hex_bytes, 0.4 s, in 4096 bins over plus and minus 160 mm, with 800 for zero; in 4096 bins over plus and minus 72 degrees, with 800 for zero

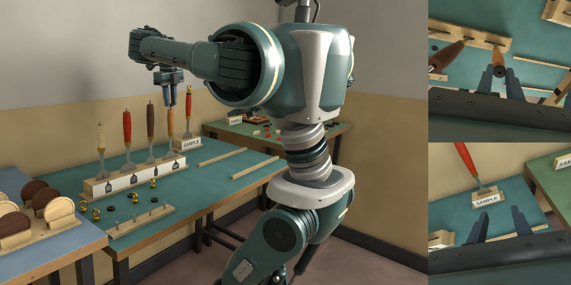R 102 294 1394, -60 50 63, 72 0 69, 42. L -157 223 1211, 6 100 7, 65 -9 75, 23. Base. Camera 502, 1 30 95, 100 -4 0

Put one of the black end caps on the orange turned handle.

8008008008008008009D27F47D786F800800800FF4800800800
